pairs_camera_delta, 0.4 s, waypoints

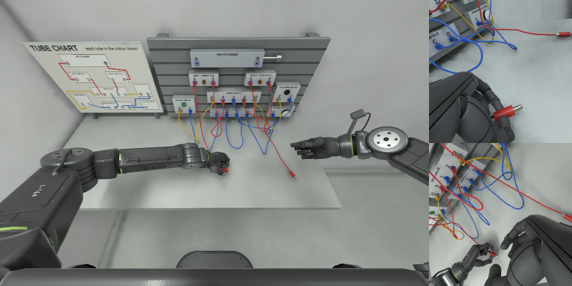R 238 7 498, -99 7 8, 8 5 100, 14, tips 14 21 91, 14 58 92, 5 37 62, -8 34 56, -18 33 50. L 43 112 664, 34 74 58, -55 65 -52, 2, tips 15 -27 90, 16 -47 91, 6 -37 53, -8 -35 48, -18 -34 44. Base. Head 0 52. Camera 613, 0 -62 -78

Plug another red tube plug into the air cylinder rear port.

R: position x=+0 y=+0 z=+0 grip=+1 thumb thumb_x=+0 thumb_y=-1 thumb_z=+1 index index_x=+0 index_y=+0 index_z=+0 middle middle_x=+0 middle_y=+0 middle_z=+0 ring ring_x=+0 ring_y=+0 ring_z=+0 little little_x=+0 little_y=+0 little_z=+0 | L: position x=-7 y=-4 z=-13 rotation rx=-4.9 ry=-1.3 rz=-7.2 grip=-2 thumb thumb_x=+1 thumb_y=-16 thumb_z=-9 index index_x=+3 index_y=+14 index_z=-9 middle middle_x=+0 middle_y=-1 middle_z=-1 ring ring_x=+0 ring_y=-1 ring_z=-1 little little_x=+0 little_y=-1 little_z=-1 | base forward=+0 left=+0 turn_left=+0.0 | head pan=+0.0 tilt=-0.1
